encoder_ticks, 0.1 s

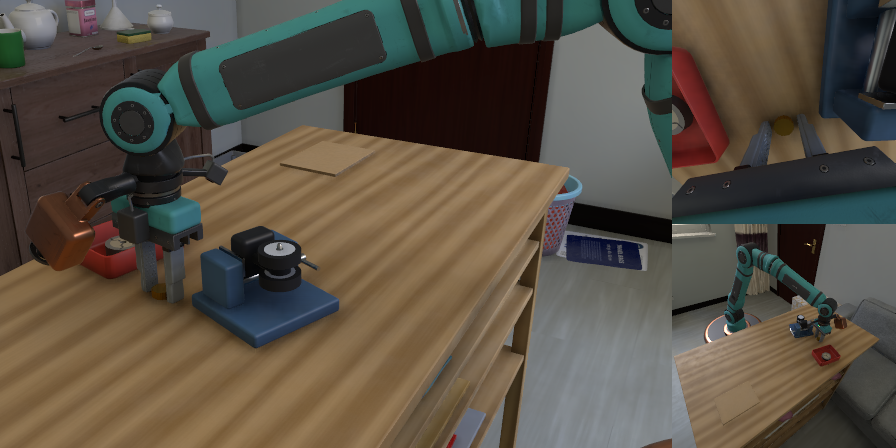R joints -8 22 88 0 69 -61, 853 107 795, 0 0 -100, -93 37 0, 37. Camera 436 847 1246, 23 -88 -40, -97 -26 1
1961,2300,3055,2049,2831,1357,37

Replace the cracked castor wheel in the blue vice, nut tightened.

1961,2300,3053,2049,2833,1357,2
